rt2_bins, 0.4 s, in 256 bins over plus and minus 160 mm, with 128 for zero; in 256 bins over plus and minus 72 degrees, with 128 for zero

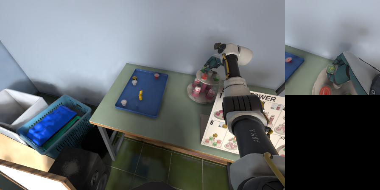R 607 -632 171, 28 33 -90, 78 -62 2, 12, tips 14 28 124, 15 66 125, 6 45 63, -10 43 56, -22 42 51. Base. Head -20 43. Camera 104 -43 656, 64 -24 -73, -34 -94 1

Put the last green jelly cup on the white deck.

0 127 128 125 128 128 128 255 128 128 128 128 128 128 128 128 128 128 128 128 128 128 128 128 128 128 128 128
